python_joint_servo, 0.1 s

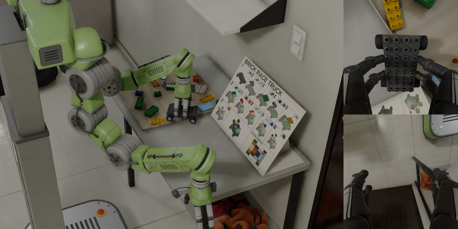R joints 55 -9 52 74 109 160 -28, 311 -530 101, 0 0 -100, 14 99 0, 126, tips 18 -74 147, 18 74 147, -18 74 147, -18 -74 147. L joints -19 13 25 75 120 147 15, 522 48 67, 0 0 -100, 56 83 0, 58, tips 18 37 142, 18 -37 143, -18 -37 143, -18 37 143. Torso joints 645. Base. Camera -258 -1593 1439, 32 73 -61, 91 -41 0
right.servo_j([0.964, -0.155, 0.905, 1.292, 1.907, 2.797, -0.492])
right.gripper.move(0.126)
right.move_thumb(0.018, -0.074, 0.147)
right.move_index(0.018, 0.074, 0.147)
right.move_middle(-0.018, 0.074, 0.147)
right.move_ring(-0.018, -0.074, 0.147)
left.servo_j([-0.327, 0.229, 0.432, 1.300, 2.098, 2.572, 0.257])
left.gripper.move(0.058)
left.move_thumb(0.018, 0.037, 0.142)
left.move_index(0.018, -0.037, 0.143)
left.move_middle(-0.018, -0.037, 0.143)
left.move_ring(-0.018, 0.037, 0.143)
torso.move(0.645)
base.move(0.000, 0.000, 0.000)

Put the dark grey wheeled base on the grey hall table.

right.servo_j([0.965, -0.156, 0.907, 1.293, 1.907, 2.797, -0.492])
left.servo_j([-0.424, 0.311, 0.298, 1.319, 2.159, 2.494, 0.691])
left.gripper.move(0.043)
left.move_thumb(0.018, 0.023, 0.139)
left.move_index(0.018, -0.014, 0.136)
left.move_middle(-0.018, -0.013, 0.136)
left.move_ring(-0.018, 0.014, 0.136)
